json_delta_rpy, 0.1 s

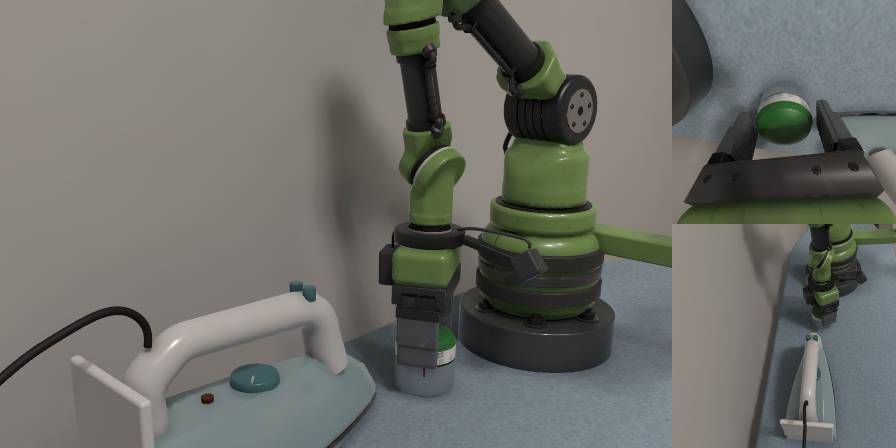R 182 -25 932, 0 0 -100, 90 44 0, 73. Camera 722 374 1221, -69 -68 -25, -70 72 0

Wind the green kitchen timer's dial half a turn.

{"arm": {"grip": 0.36}}
